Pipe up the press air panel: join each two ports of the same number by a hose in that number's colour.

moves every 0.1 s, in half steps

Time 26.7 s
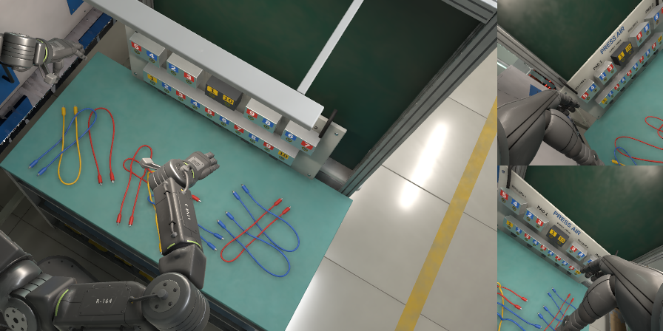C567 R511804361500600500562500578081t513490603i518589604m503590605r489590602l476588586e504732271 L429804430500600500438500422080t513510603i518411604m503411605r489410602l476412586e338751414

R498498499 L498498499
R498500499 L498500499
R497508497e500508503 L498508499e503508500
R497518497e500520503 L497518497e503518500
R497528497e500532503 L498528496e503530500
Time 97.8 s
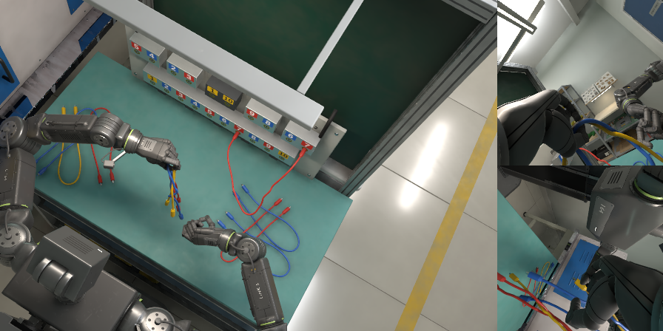C567 R514862347462540583409500458014t514521590i514558592m505537562r492534556l482532550e565849250 L499827371566570473432571520000t515463589i515449590m505462553r492464547l482465542e391848398

L485590496499494517500
L480596499499494520500
L475596508500494521500e464518490
L466592519501494524500e459514489
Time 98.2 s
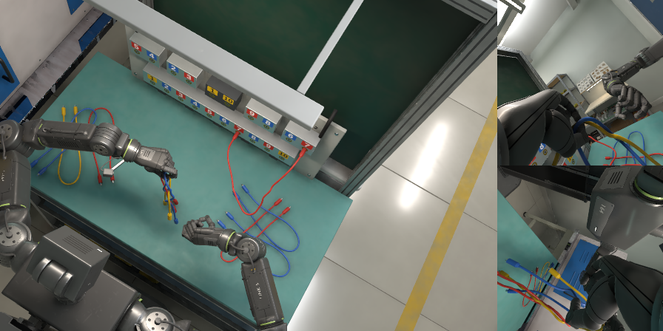C567 R514862347461540583409500458014t514521590i514558592m505537562r492534556l482532550e565849250 L496844371558577475424563518000t515463589i515449590m505462553r492464547l482465542e386852397

L457588532499494526500e451512487
L451586540499492526500
L446582546499492526500
L444580547499492526500
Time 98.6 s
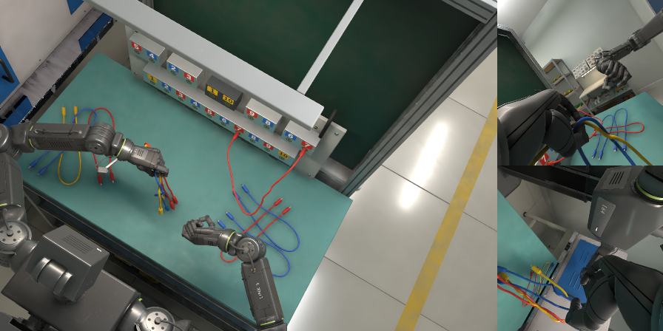C567 R514862347462540583409500458014t514521590i514558592m505537562r492534556l482532550e565848250 L488859378547585477415551514000t515463589i515449590m505462553r492464547l482465542e377854394

L445578550499492526500
L446580549499492526500
L449580548499494526500
L453582544499494526500
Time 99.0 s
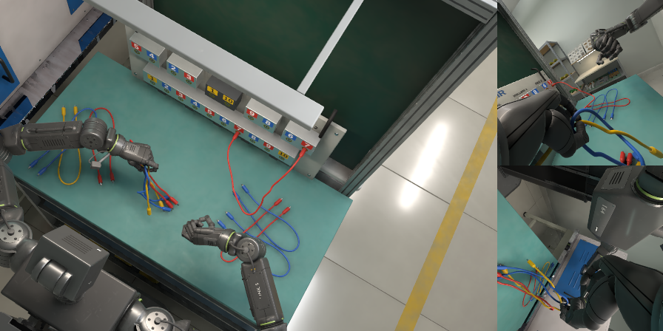C567 R514862347462540583409500458014t514521590i514558592m505537562r492534556l482532550e565848250 L478873387535591478408538510000t515463589i515449590m505462553r492464547l482465542e370856391

L457582539501494524500
L463584534500494521500
L468584528500494518500
L474584525500496516500e494512495
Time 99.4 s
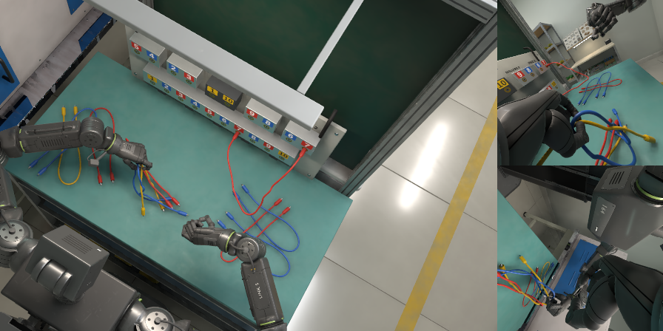C567 R514862347462540583409500458014t514521590i514558592m505537562r492534556l482532550e565848250 L472888393524595478404526506000t515463589i515449590m505462553r492464547l482465542e367858390

L476584522501496514500
L479584519501496514500
L480584517501496514500
L481584516500496513500
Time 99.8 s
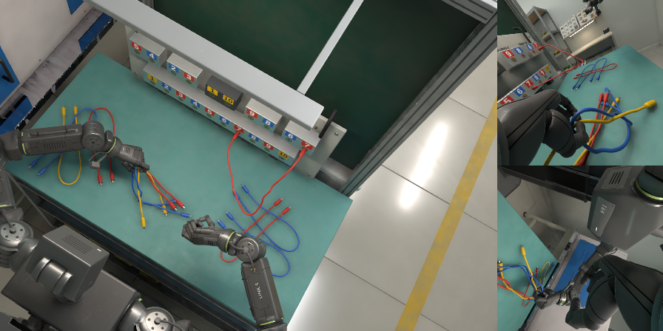C567 R514862347462540583409500458014t514521590i514558592m505537562r492534556l482532550e565848250 L468903397517596479402518504000t515463589i515449590m505462552r492464547l482465542e367861389

L483584517500496513500
L481584516500496513500
L483582517501496514500
L481576516502496513500
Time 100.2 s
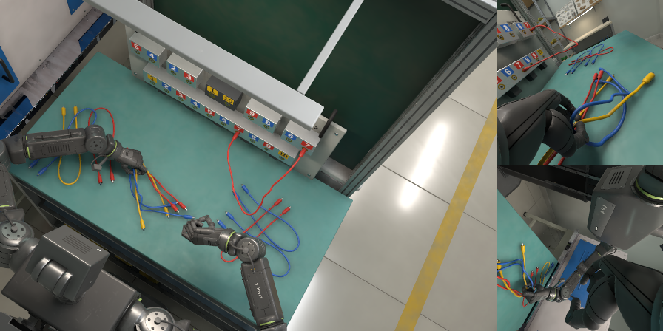C567 R514862347462540583409500458014t514521590i514558592m505537562r492534556l482532550e565848250 L465918400510597479401511502000t515463589i515449590m505462552r492464547l482465542e368866388

L484566513501496511500
L491542508
L495522503
hold
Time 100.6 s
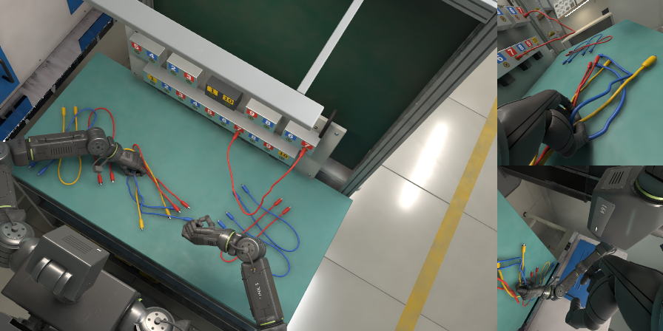C567 R514862347462540583409500458014t514521590i514558592m505537562r492534556l482532550e565848250 L464925402507598479400507500000t515463589i515449590m505462552r492464547l482465542e370868388

hold
hold
hold
hold
